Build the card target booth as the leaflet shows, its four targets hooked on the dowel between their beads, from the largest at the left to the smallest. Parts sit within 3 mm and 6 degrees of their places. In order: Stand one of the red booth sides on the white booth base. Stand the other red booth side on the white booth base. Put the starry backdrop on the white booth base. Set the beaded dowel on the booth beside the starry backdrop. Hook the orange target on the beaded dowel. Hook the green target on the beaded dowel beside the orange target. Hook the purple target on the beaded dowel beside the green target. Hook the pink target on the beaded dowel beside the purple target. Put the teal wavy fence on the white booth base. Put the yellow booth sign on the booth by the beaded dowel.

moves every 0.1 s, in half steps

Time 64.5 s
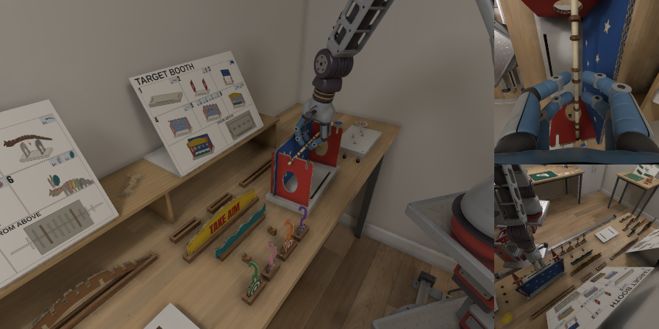C533 R550607447487598511417483553015t518484647i518516647m482515646r482485646e586468394

hold
hold
R504480497
R505460495r500499500
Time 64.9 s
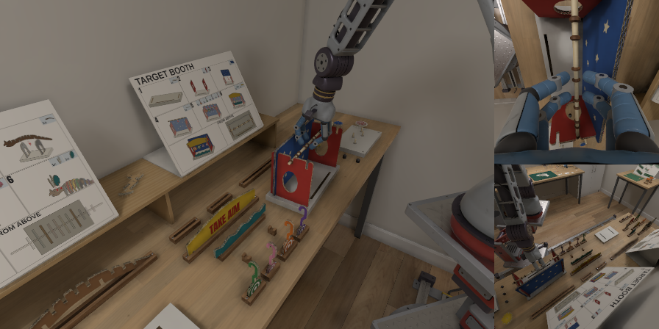C533 R550605447487598512417482553018t518483647i518517647m482517646r482483646e587467394

R503450483m500501500
R495456470498502498500t500498500i500502500m500502500r500498500
R488470455498504498500t500495500i500505500m500506500r500495500
R482484444497506496500t500493500i500507500m500507500r500493500
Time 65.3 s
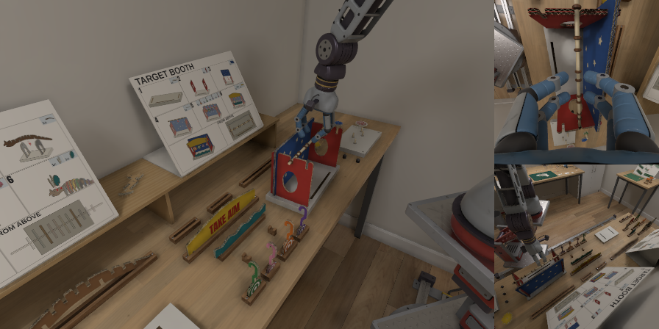C533 R549597440487599511418483555024t518480647i518520647m482520646r482480646e590462386

R472494426497506494500
R465496411495506495500
R462500401493506495500
R463506397493506493500
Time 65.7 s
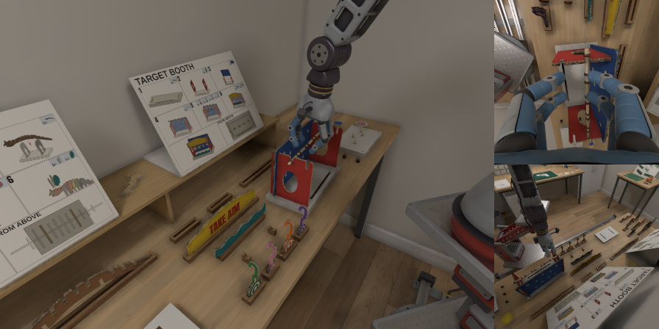C533 R542597422492599508420488559033t518476647i518524647m482524646r482475646e587459377

R461514397493504493500
R461524397493502493500
R462534401493500495500
R464542403493500495500
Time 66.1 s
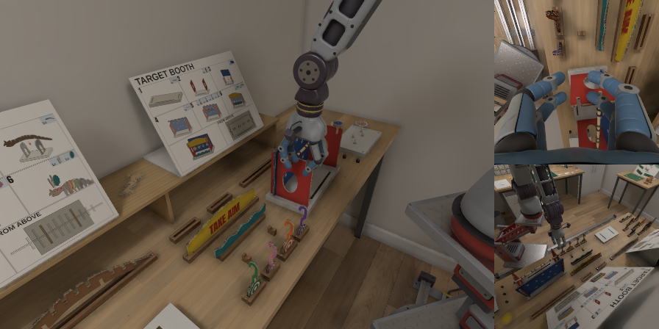C533 R535602402496600504421494560033t518476647i518525647m482524646r482475646e580460370

R464546405495500497500
R464548405495500497500
R467546406495500497500
R469542416495500497500
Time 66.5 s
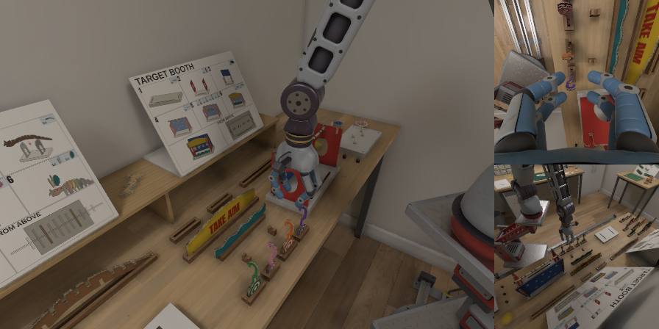C533 R528612383499600502421498561033t518476647i518525647m482524646r482475646e568464365

R476534433
R483524452496500499500
R491512475
hold
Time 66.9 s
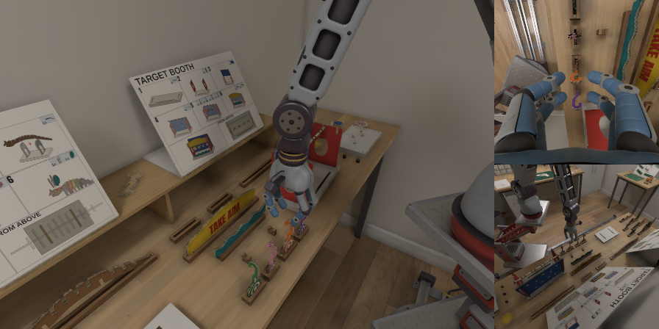C533 R524616374500600500421500561033t518476647i518525647m482524646r482475646e561467361

R500500500
hold
hold
R507506507503500506500
R513512514506500513500
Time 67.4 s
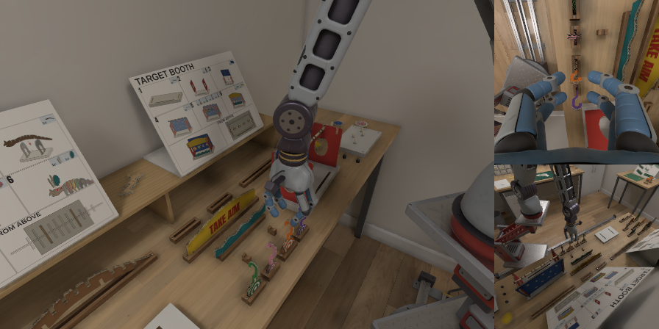C533 R525616375499600500421499561033t518476647i518525647m482524646r482475646e561467362

R520516519507500517500
R520518521508498519500
R517526517507498515500
R512532512504500511500t500502500i500498500m500499500r500501500
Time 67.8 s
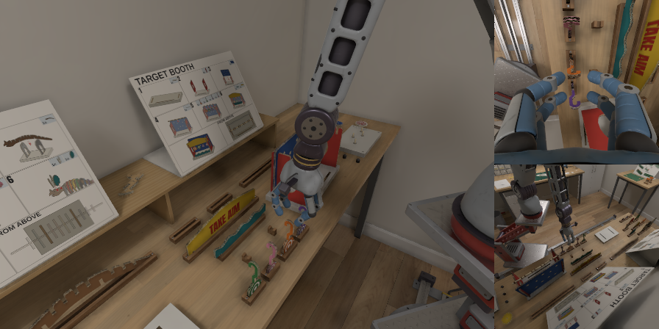C533 R528620379487599505421487560033t518476647i518525647m482524646r482475646e562468365

R505534505t500505500i500495500m500496500r500504500
R504530501500500502500i500495500
R500518500t500504500i500495500m500496500r500504500
Rt500501500i500499500m500499500r500501500
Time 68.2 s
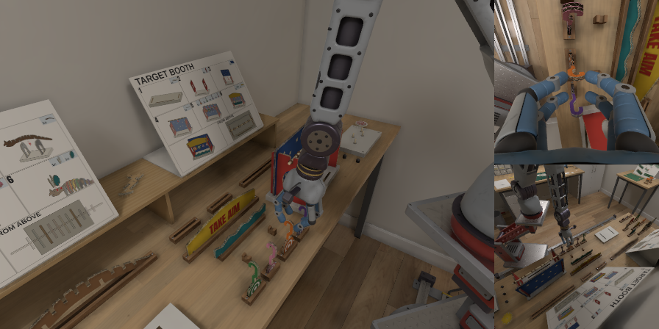C533 R529626379485599506421484560024t518480647i518520647m482521646r482479646e557472367

Rt500504499i500494498m500495499r500505499
hold
Rt500505499i500493498m500495499r500505499
hold
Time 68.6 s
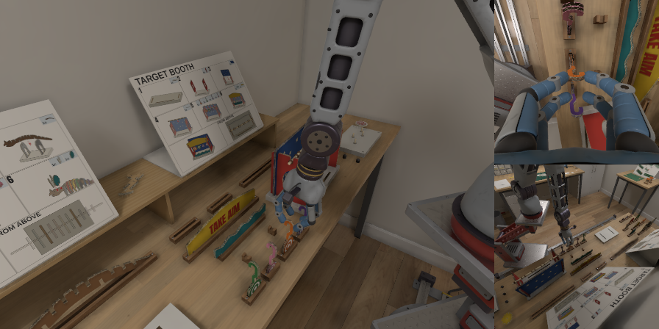C533 R529626379485599506421484560021t518482646i518519646m482516645r482483645e557472367

Rm500498499r500502499
R500490500
R500468500
R503438504
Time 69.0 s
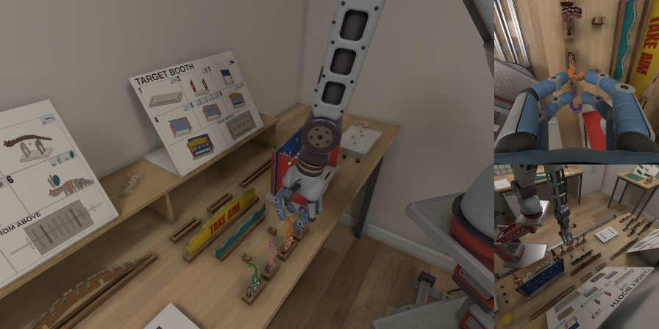C533 R529622379485599506421484560021t518482647i518519646m482514645r482485645e559470366

R506412509500498500500
R516398519500496500500
R526396532500492500500
R542412551500492498500
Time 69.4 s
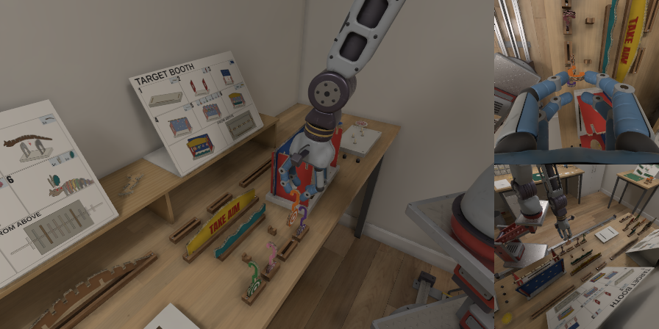C533 R533602384484599506419484557021t518482647i518519646m482514645r482485645e579458361

R555434569500494498500
R564462582500496498500
R571484587
R571504591
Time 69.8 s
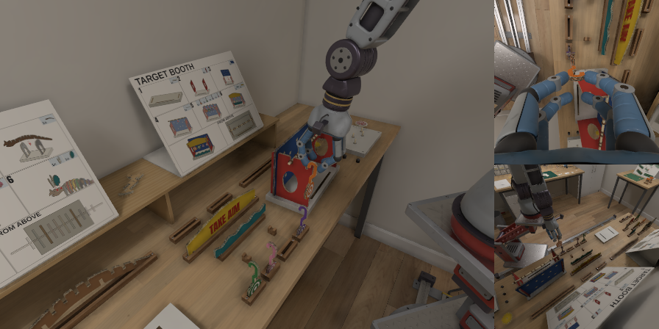C533 R546595400485599505418485555021t518482647i518519646m482514645r482485645e593453363

R572518593
R562528596
R551534601
R520536596
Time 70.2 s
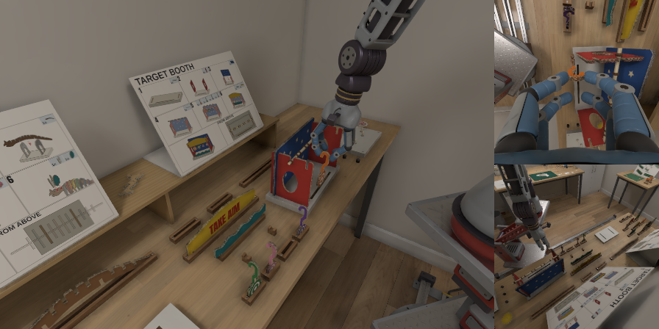C533 R558600419485599505418485555021t518482647i518519646m482514645r482485645e595456375

R477534586
R449528564
R444518539
R460508515
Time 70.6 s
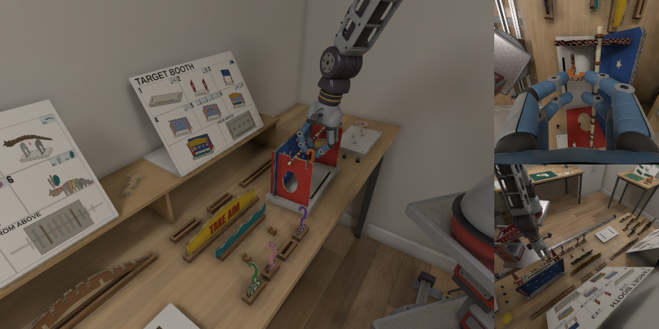C533 R549605431486599505418485555021t518482647i518519646m482514645r482485645e588462386

R478502504
hold
hold
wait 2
R485500509500500498500
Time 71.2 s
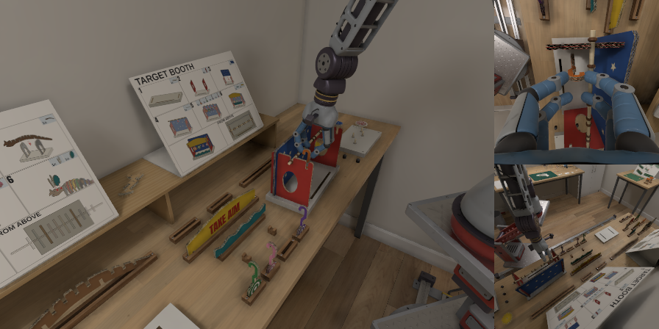C533 R547605431486599505418485555021t518482647i518519646m482514645r482485645e586463386

R473500517497500496500
R467504520
R477508516498500498500
R486518511
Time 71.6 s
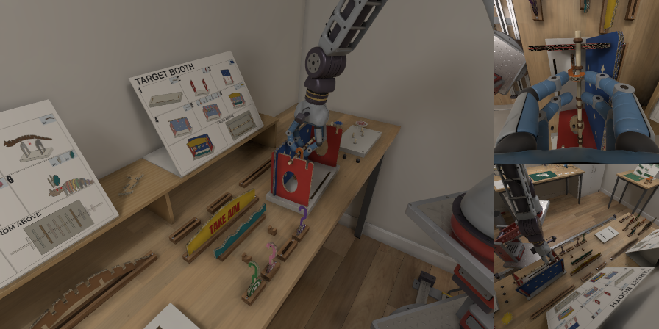C533 R542605434487599504417487555021t518482647i518519646m482514645r482485645e583466389

R494522503i500495499
R500516500
hold
hold
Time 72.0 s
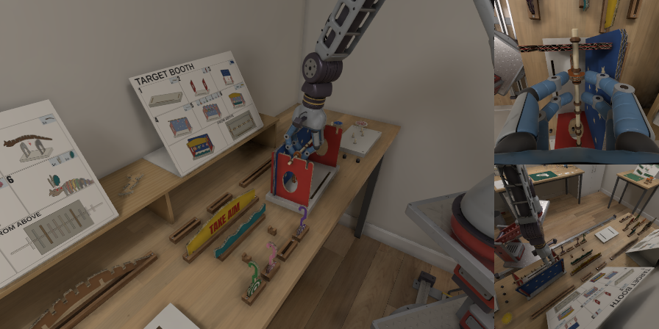C533 R542609435488599504417488555021t518482647i518519647m482514645r482485645e581468391

Ri500495499m500501501r500499501
Ri500496499
Rt500502499i500498499
R500502500t500499500i500499500m500499499r500501499
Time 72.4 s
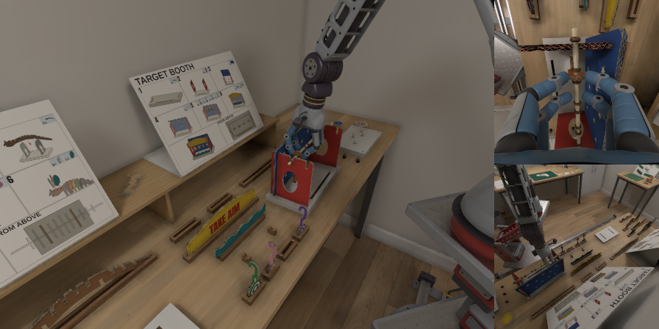C533 R542609435488599504417488555021t518482647i518519647m482515645r482484645e581468391

Ri500501500m500500499r500500499
Rt500499500
R502500498t500499500i500501500m500502500r500498500
Rt500498500i500501500m500502500r500498500
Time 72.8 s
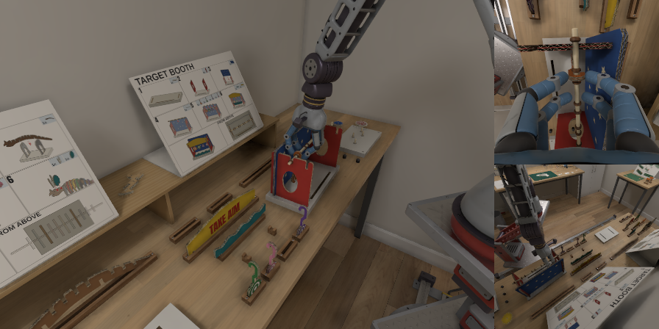C533 R542609434488599504417488555024t518480647i518520647m482515645r482484645e581468391

Rt500496500i500504500m500504500r500496500
Ri500503500m500504501r500496501
Rm500505502r500495502
hold
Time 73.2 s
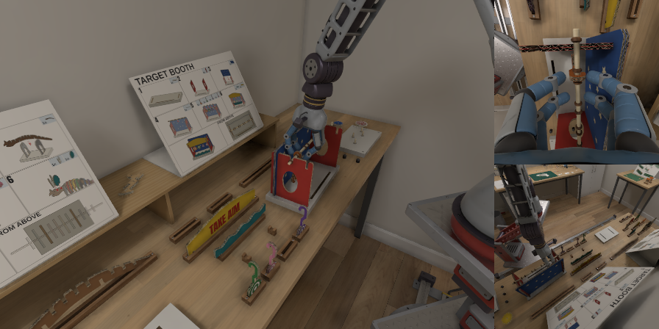C533 R542609434488599504417487555031t518477647i518523647m482520645r482480645e581468391

Rm500503501r500497501
hold
hold
R502480500
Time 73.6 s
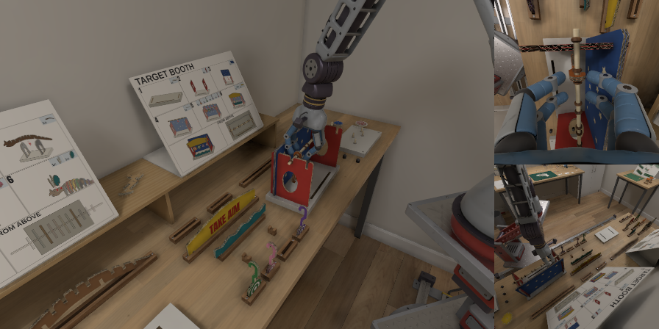C533 R542609434488599504417487555031t518476647i518523647m482522646r482477646e581468391

R501460496t500499500i500501500m500501500r500499500
R497446482500504498500m500502500
R487454464497506494500r500498500
R475468440497506492500r500499500
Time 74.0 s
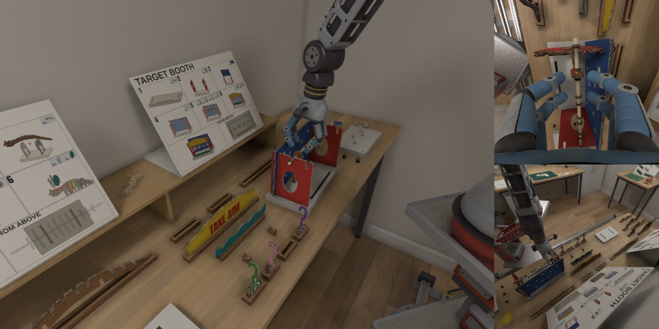C533 R541600431489599504419489557033t518476647i518524647m482524646r482476646e584463384

R463484419499506492500
R456496402499504494500
R453504397497504496500
R452512395497502496500
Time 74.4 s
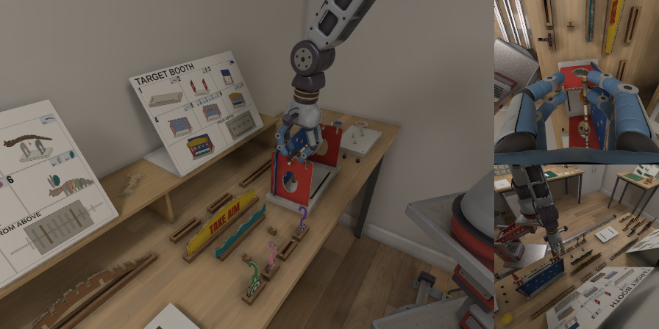C533 R533598413493600503420493560033t518476647i518524647m482524646r482476646e580460374

R452514395497502496500
R452518395
R453520397498500498500
R453524397497500496500
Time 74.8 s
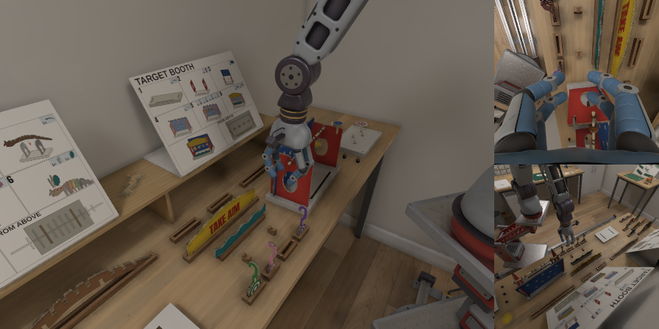C533 R523602392496600502420495560033t518476647i518524647m482524646r482476646e573461365

R453528397
R453530397498500498500
R455530396498500498500
R455532398
